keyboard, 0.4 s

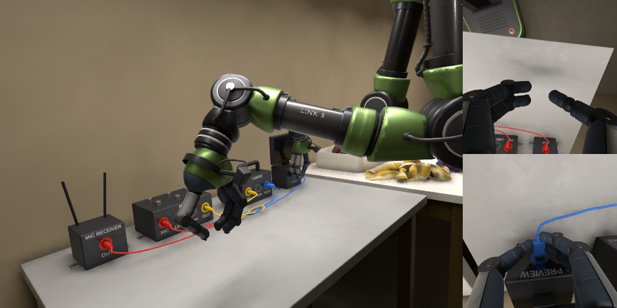R 252 327 1246, -10 99 -1, -70 -8 -71, 11, tips 0 -17 143, 12 7 145, -12 14 146. L -47 233 516, 0 100 0, -72 0 -69, 24, tips 0 21 130, 12 -20 130, -12 -20 131. Base. Camera 385, -1 18 98, 100 7 0

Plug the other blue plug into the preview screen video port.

R> a5 r2 w5 x11 L> d1 s1
